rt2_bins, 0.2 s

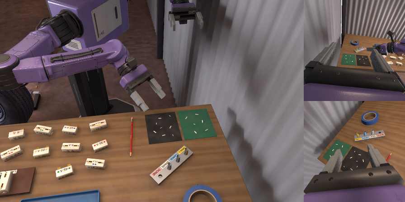R 539 -310 142, 83 -21 -52, -28 -96 -6, 70. L 519 -8 273, 56 -83 -7, -83 -56 -4, 94. Camera 806 -788 707, -34 60 -72, 87 49 -1

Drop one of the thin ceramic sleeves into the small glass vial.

0 133 133 112 125 134 117 65 128 128 128 128 128 128 0
